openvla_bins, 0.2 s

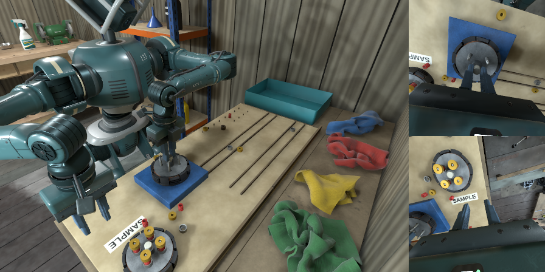R -226 177 462, 0 83 56, -65 42 -63, 34. L -112 61 709, 0 83 56, 65 -42 63, 16. Base. Camera 567, -1 -83 -56

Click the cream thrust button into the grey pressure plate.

128 128 128 128 128 128 78 128 129 129 128 128 128 1 128 128 128
